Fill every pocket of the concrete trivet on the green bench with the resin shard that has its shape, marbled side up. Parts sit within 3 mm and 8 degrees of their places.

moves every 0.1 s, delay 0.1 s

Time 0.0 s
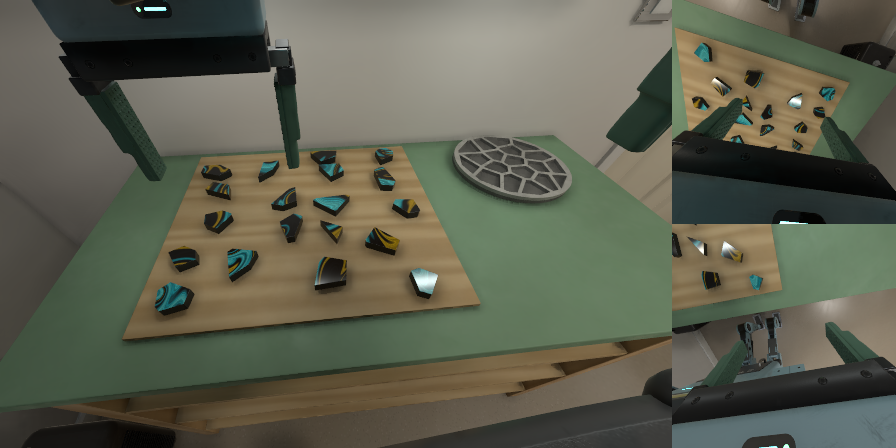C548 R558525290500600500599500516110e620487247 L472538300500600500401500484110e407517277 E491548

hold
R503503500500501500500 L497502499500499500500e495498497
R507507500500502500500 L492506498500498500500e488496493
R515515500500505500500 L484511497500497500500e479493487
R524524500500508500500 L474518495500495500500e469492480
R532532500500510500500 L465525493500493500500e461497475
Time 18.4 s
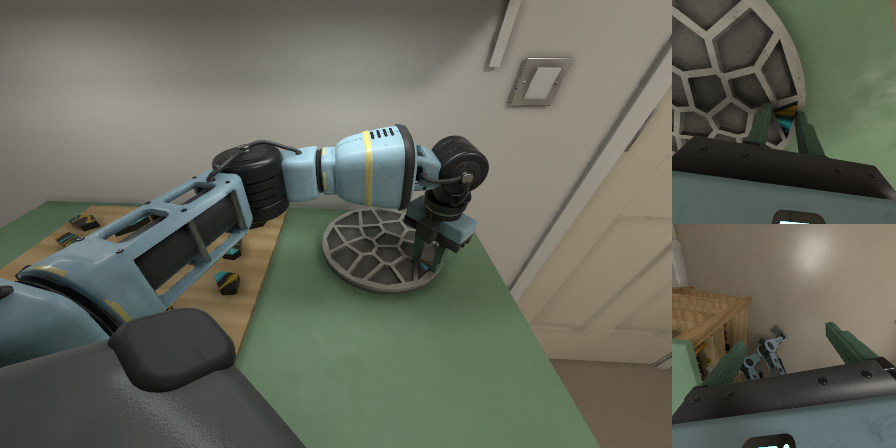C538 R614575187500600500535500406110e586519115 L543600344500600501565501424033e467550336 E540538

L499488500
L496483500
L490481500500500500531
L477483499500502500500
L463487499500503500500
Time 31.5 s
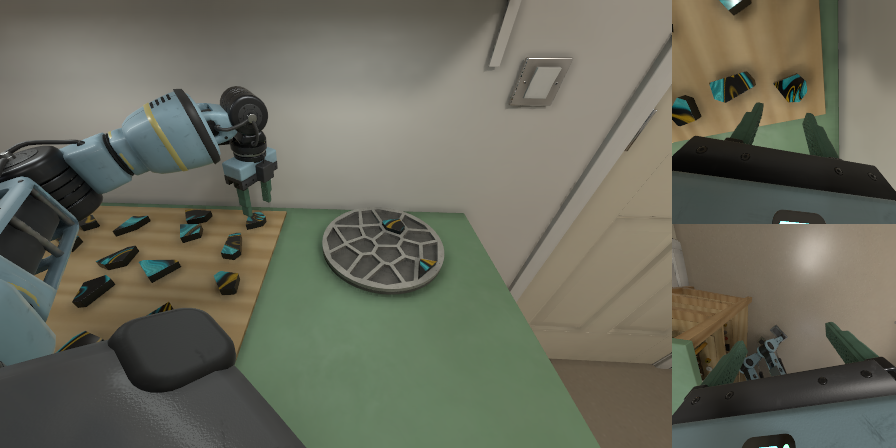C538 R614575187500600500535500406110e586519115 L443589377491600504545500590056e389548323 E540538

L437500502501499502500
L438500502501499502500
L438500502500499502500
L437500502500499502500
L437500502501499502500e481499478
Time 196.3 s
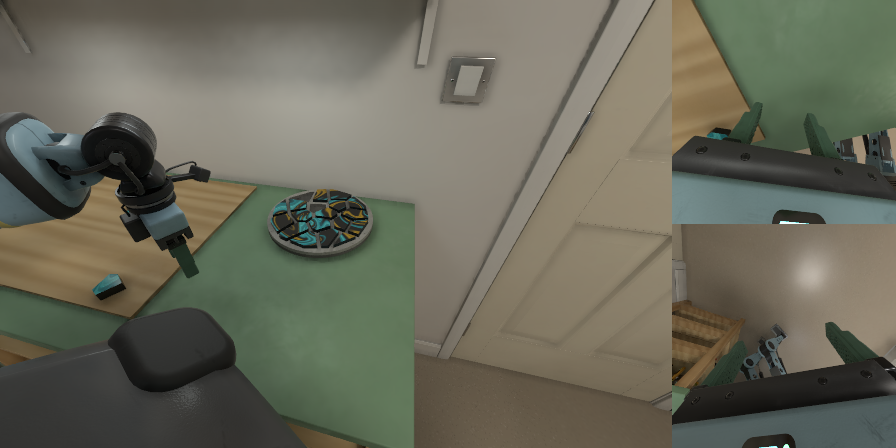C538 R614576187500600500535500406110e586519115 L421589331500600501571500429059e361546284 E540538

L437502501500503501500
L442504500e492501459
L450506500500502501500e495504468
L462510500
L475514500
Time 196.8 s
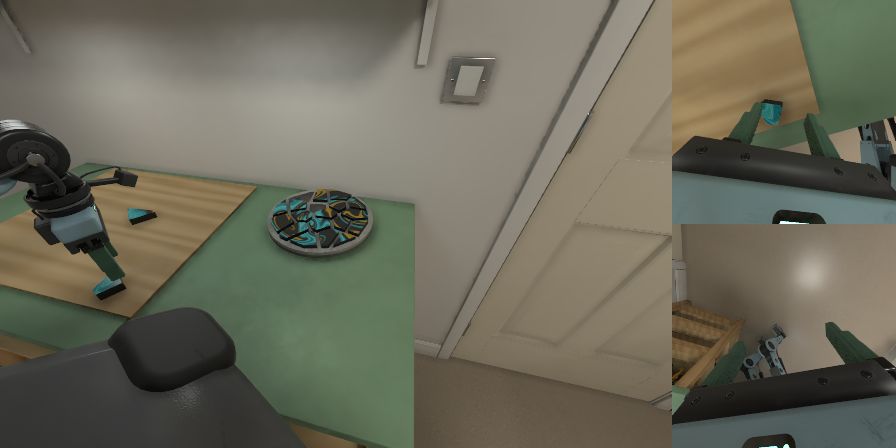C538 R614575188500600500535500406110e587519115 L392592331499600500568501427059e357547263 E540538

L486514500
L493512500500501500500
L498508501
L500504501
hold
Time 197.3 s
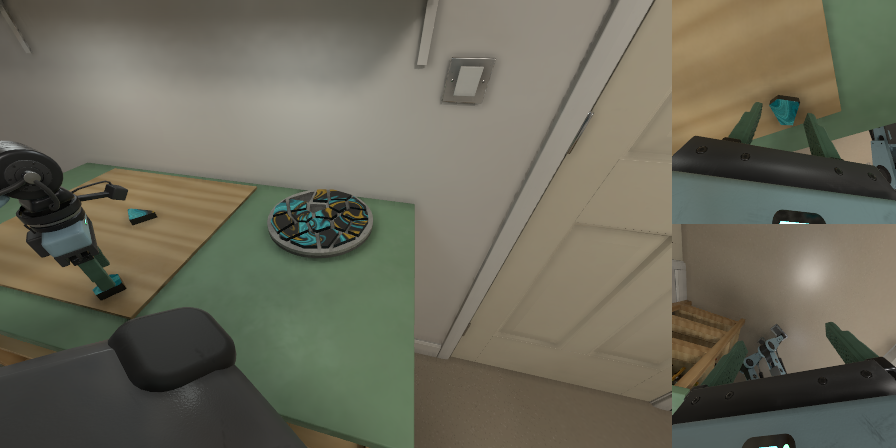C538 R614576187500600500535500406110e587519115 L387598331499600500567501426059e357547261 E540538

hold
hold
L500503500
L500507501
L500509501e500505501
L500508501
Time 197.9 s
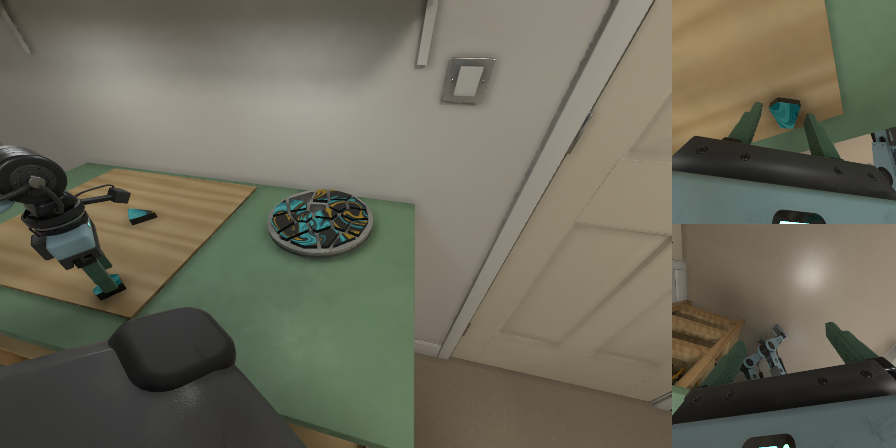C538 R614576188500600500535500406110e587519115 L388600331499600500567501426059e357548261 E540538

L500506500
L500503500
hold
hold
L500500500500500500475
hold
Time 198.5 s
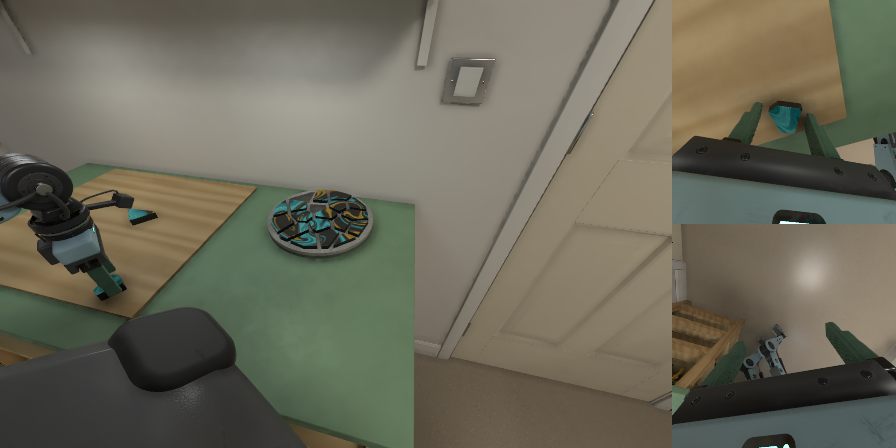C538 R614576188500600500535500406110e587519115 L388602331499600500567501426058e357548261 E540538

hold
hold
hold
hold
L500494500
L500487500500499500490
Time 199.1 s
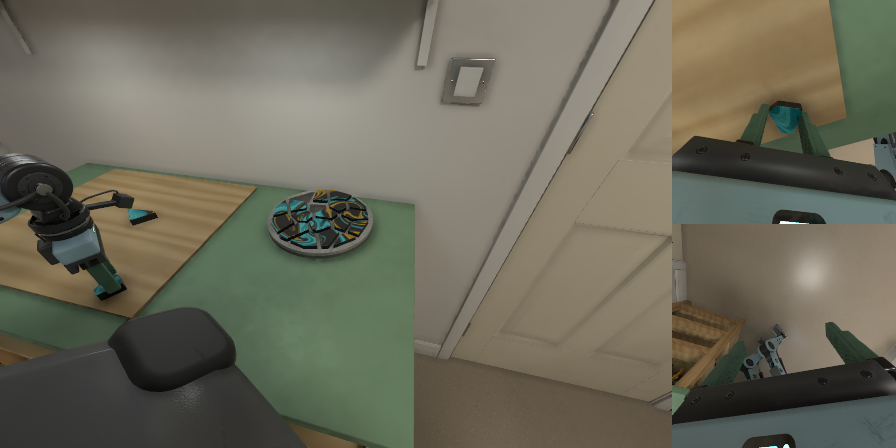C538 R614576188500600500535500406110e587519115 L388601331499600500567501426042e357548261 E540538

L503482502500497500500
L508481505500494500500
L520483513500486500500e502498522
L531486521500478500500e505498536
L542490529500471500500e511498551
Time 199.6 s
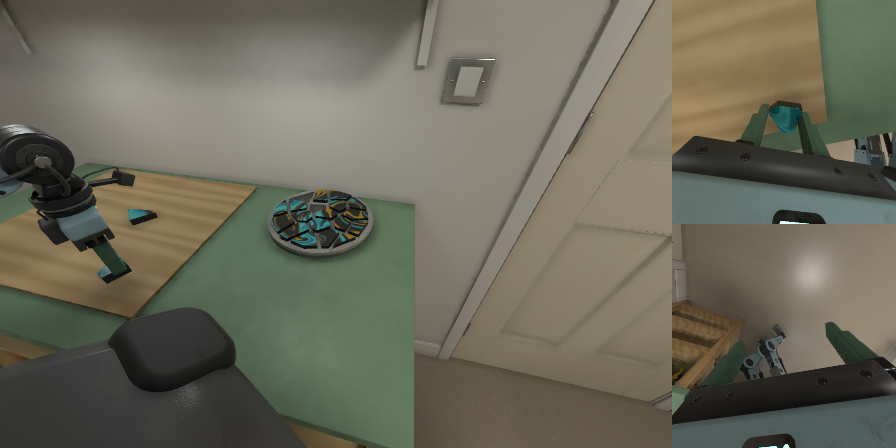C538 R614576187500600500535500406110e587519116 L396591337499600500582501442042e358546271 E540538

L550495534500465500500e516498558
L553498535500462500500e522500560
L553499535501462500500
L553500536501462500500
L553500536500461500500
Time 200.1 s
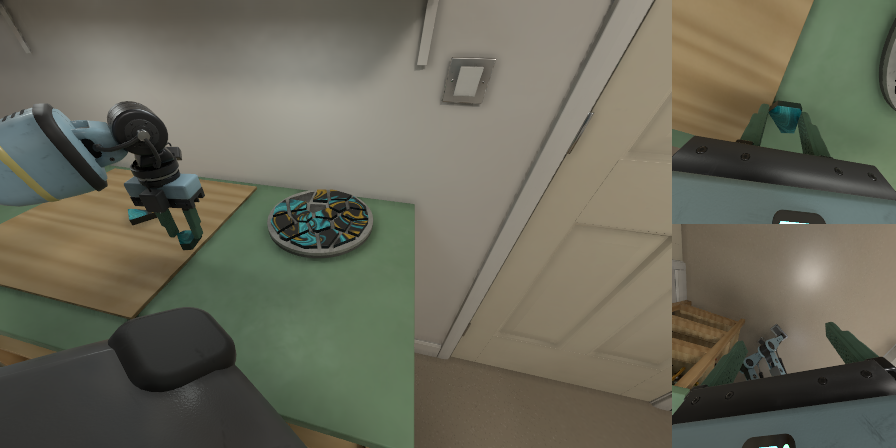C538 R614576188500600500535500406110e587519115 L425590357499600500600501509042e371546303 E540538

L553500536500461500500
L554500536501462500500
L553499535501462500500
L553499535501462500500e552501537
L553500536501462500500e555498532
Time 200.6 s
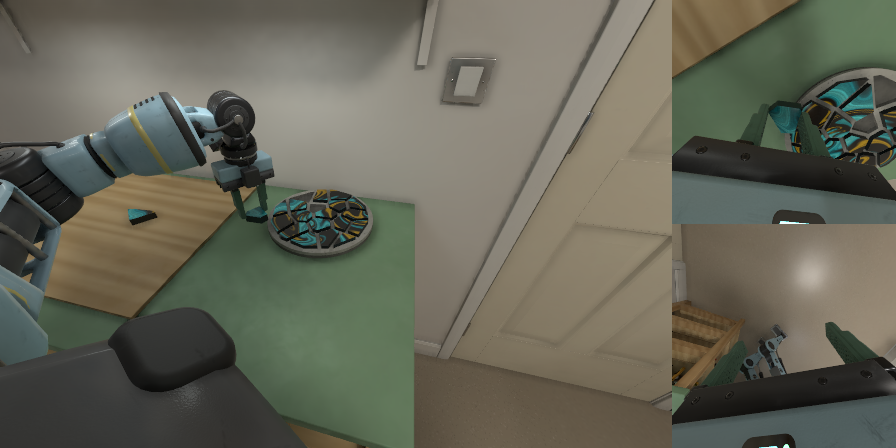C538 R614576187500600500535500406110e587519115 L454590377499600499568501573042e397548328 E540538

L552499537502462500500
L547500533502466500500
L540502528501471499500
L529507521501478499500
L520510515501484500500
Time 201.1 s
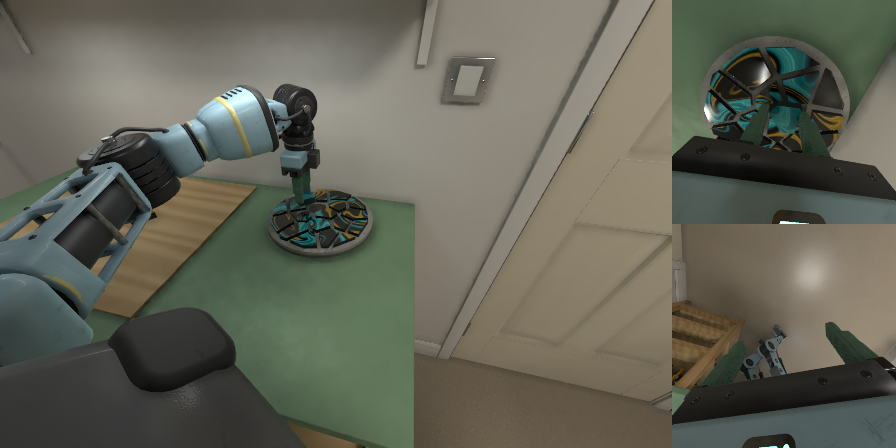C538 R614575187500600500535500406110e586519115 L478591393500600500515500599042e425548339 E540538

L511510510501490500500
L505509505
L501506502
L499502500500500500500
hold
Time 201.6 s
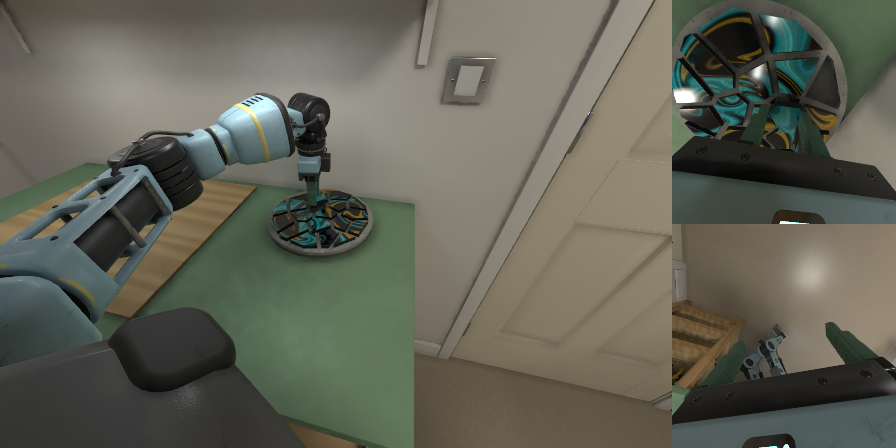C538 R614575187500600500535500406110e586519115 L481595396500600501506499600042e430549340 E540538

L500500500
hold
hold
hold
L500504500
L500508500
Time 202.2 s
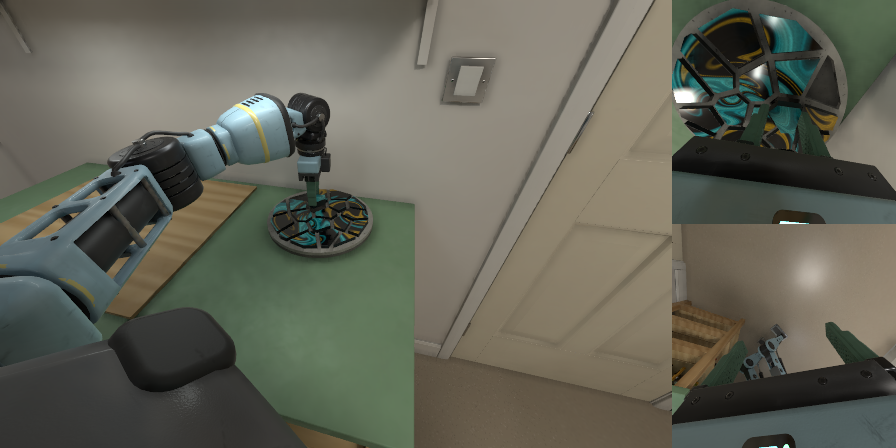C538 R614575187500600500535500406110e586519115 L481596396500600501507499600042e430549340 E540538

L500509500
L500507500
L500505500
L500504500
hold
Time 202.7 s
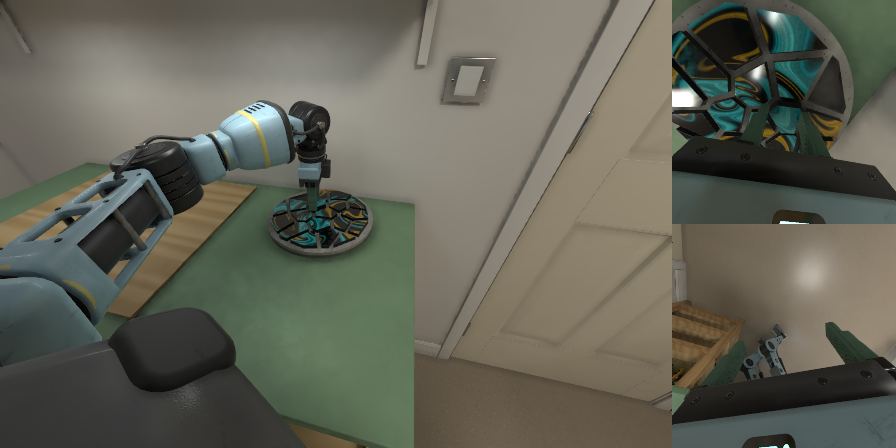C538 R614575187500600500535500406110e586519115 L481600396500600501507499600042e429551340 E540538

hold
hold
L500500500500500500515
L500500500500500500507
hold
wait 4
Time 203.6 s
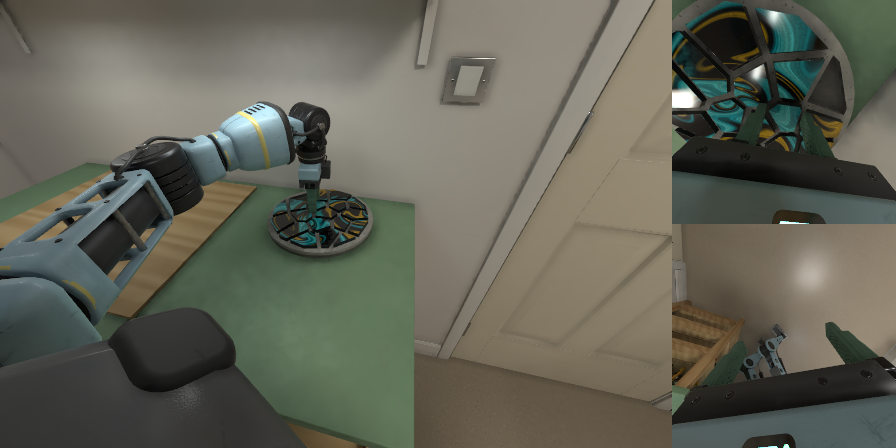C538 R614575187500600500535500406110e586519115 L481600396500600501507499600049e429551339 E540538

hold
L500495500
L499489500
L496484499
L490483499500500500514
L476485498
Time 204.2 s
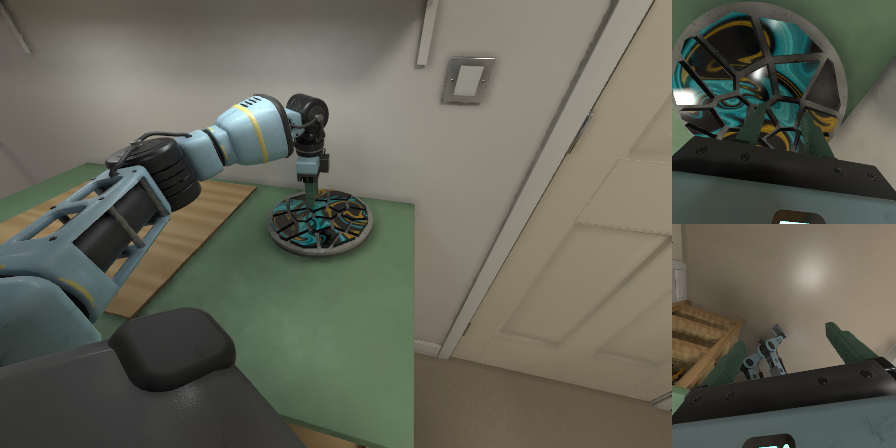C538 R614575187500600500535500406110e586519115 L479594396500600501507499600050e428549339 E540538

L462488497
L448492496500501500500
L438496495500502500500
L435499495
L435500495499501500500
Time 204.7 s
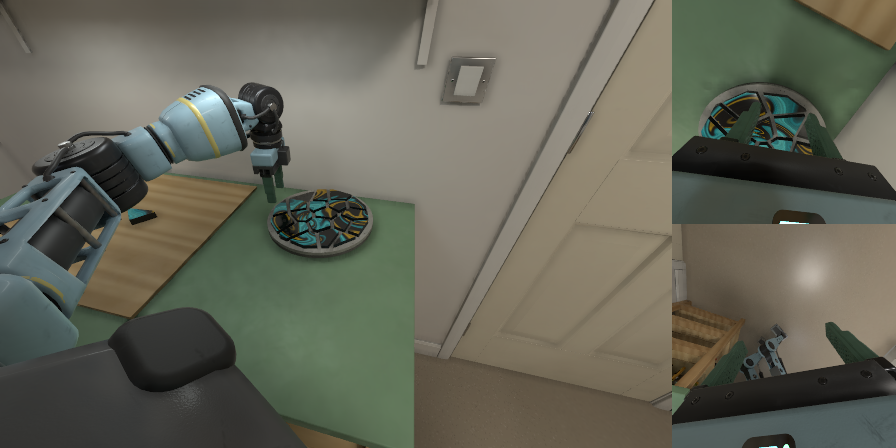C538 R614575187500600500535500406110e587519115 L450590393500600501508499600063e404548332 E540538

L435500495499502500500
L435500495
L435500495500501500500
L435500495500502501500
L435500495
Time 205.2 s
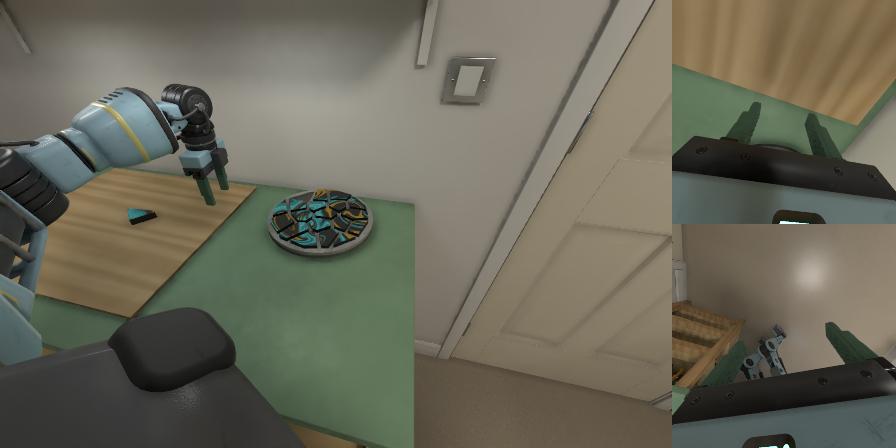C538 R614575187500600500535500406110e586519115 L414590390500600501512499599063e385547319 E540538

L435500495500501500500
L435500495500501500500
L436501495500501501500
L442502496500501501500
L450504497500501500500
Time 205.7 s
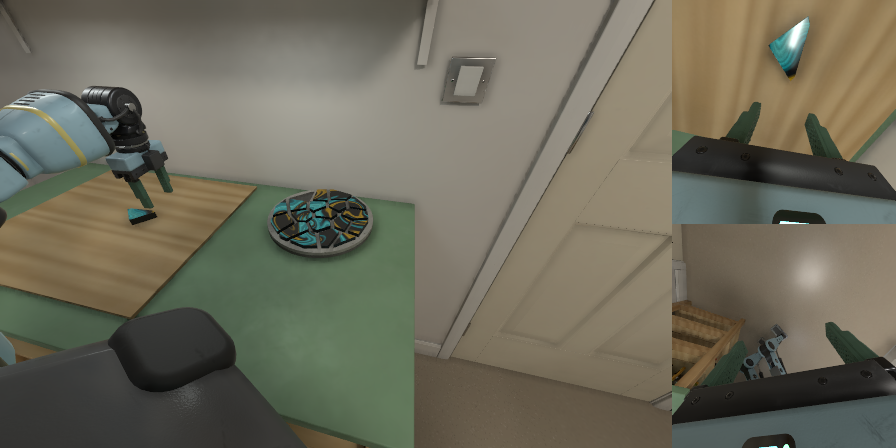C538 R614575187500600500535500406110e586519115 L379590386499600500514500599063e376545310 E540538

L462509498500501500500
L474514498
L485515499
L493513499
L498508500
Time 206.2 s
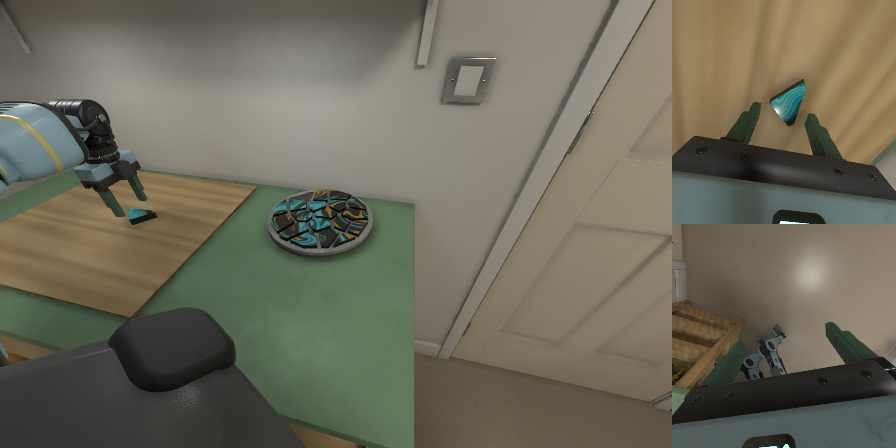C538 R614575187500600500535500406110e586519115 L366597385500600500515500599063e375545309 E540538

hold
L501501500
hold
hold
hold
L500503500
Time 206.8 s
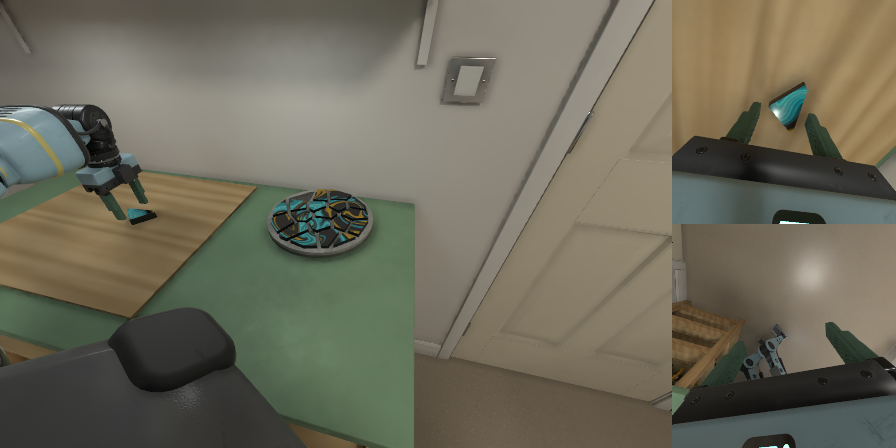C538 R614575187500600500535500406110e586519115 L366598385499600500515500599063e375545309 E540538

L500507500
L500509500
L500508500
L500505500
hold
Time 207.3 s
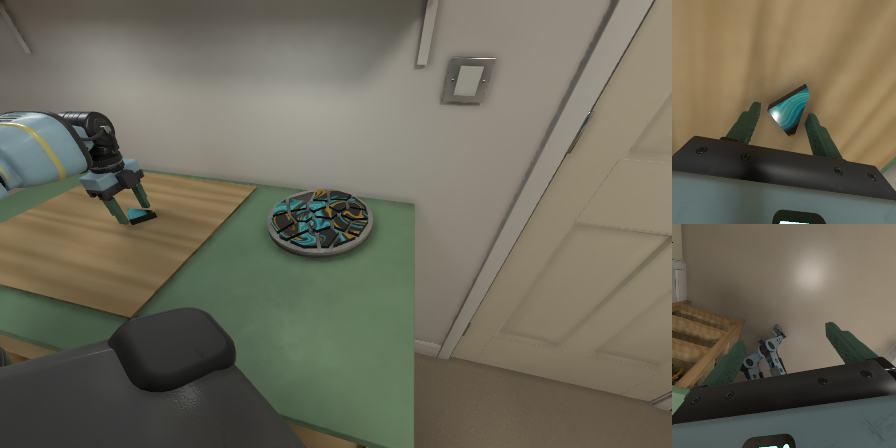C538 R614575187500600500535500406110e587519115 L366601385499600500515500599063e375546309 E540538

L500501500
L500501500500501500476
hold
hold
hold
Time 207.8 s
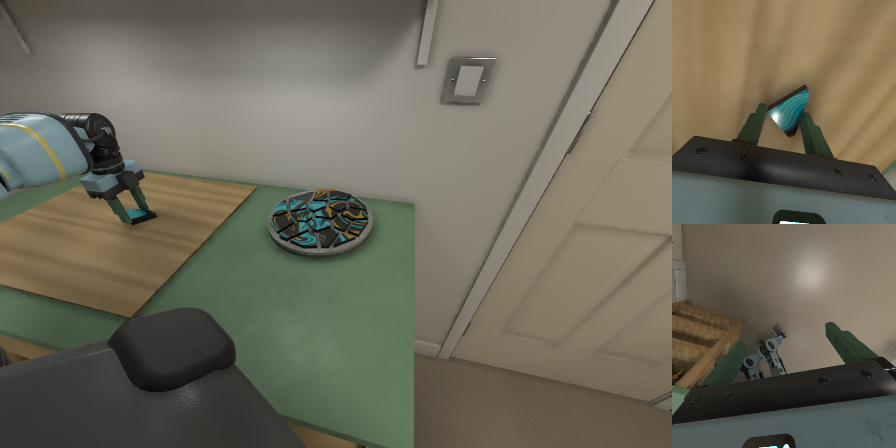C538 R614575187500600500535500406110e586519115 L366602385499600500516500599046e375546309 E540538

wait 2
L500493500500500500490
L500487500
L504482501500499500500
L510480502500498500500
L523482505500496500500
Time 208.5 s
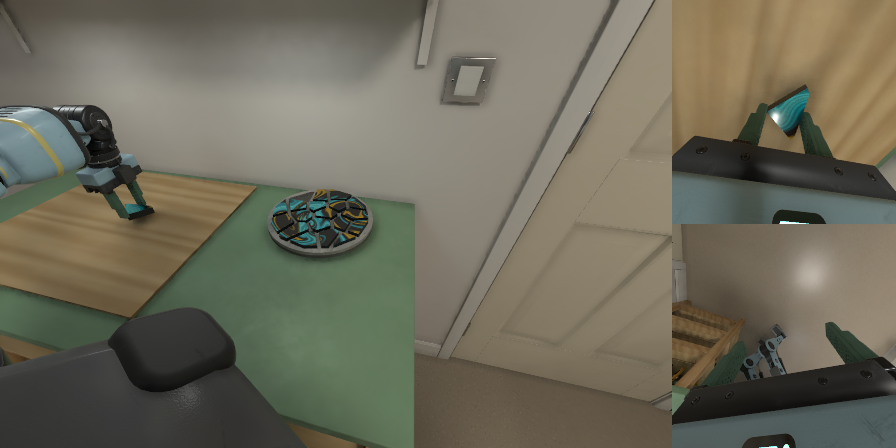C538 R614575187500600500535500406110e587519115 L367596385499600500515500599046e375545309 E540538

L535486507500493500500
L549491510500491500500
L557495512500490500500
L561498512499489500500
L561500512499489500500
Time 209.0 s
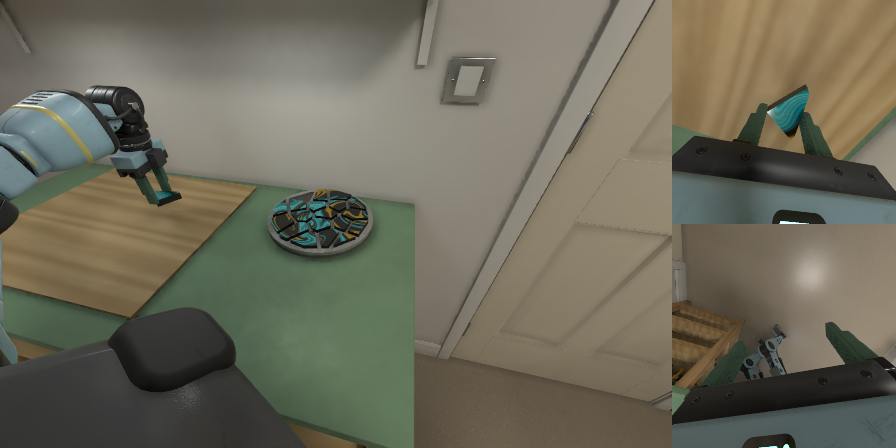C538 R614575187500600500535500406110e587519115 L391590391499600500499500600046e382547317 E540538

L561500512500489500500
L561500512500489500500
L561499512500489499500e532502523
L561500513501489499500e535501522
L561499513501489500500e540500522
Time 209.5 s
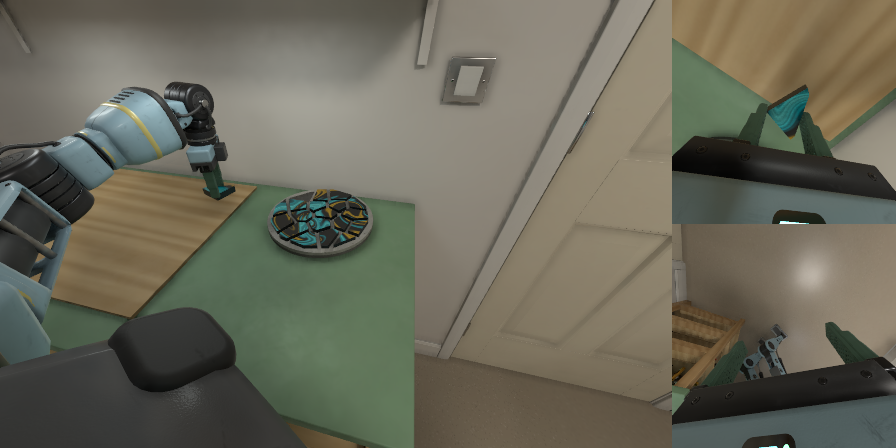C538 R614575187500600500535500406110e586519115 L425590398499600500477500597046e399549329 E540538

L561500512500489500500
L561500512500488500500
L560500512501489500500
L554501511501490500500
L546503510500491500500
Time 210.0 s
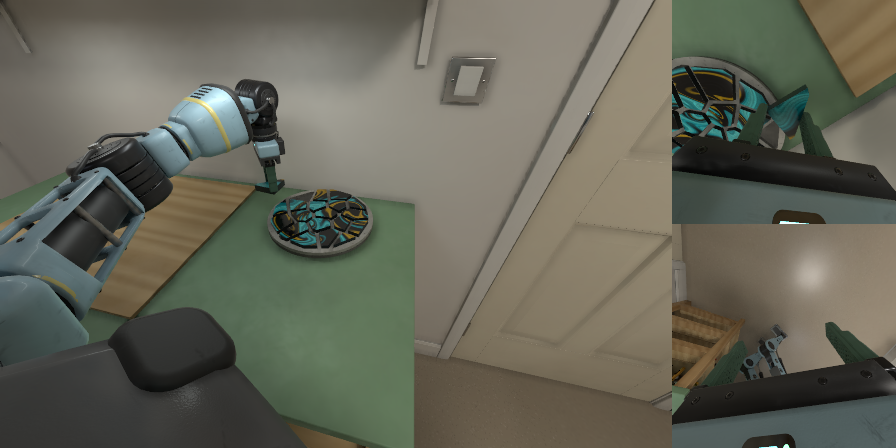C538 R614576187500600500535500406110e586519115 L459590405499600500457500590046e426549339 E540538

L535507507500494500500
L524510505501496500500
L513511503
L506510501500499500500
L502507501
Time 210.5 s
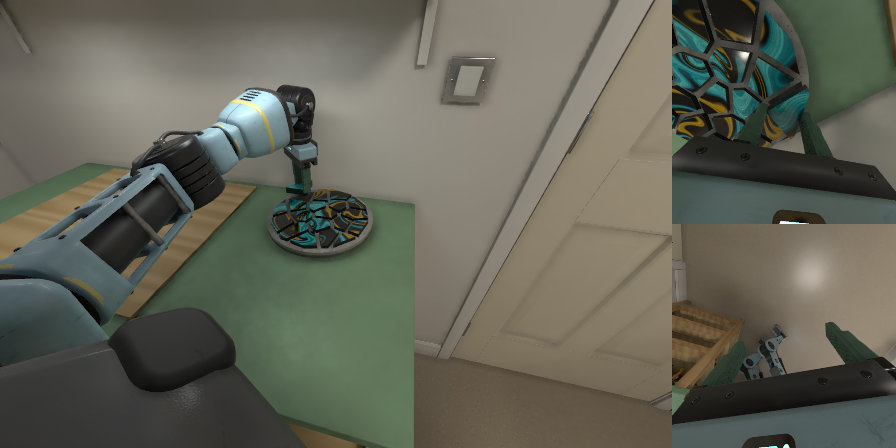C538 R614576187500600500535500406110e587519115 L473595408499600500449499586046e439549340 E540538

hold
L500500500
hold
hold
hold
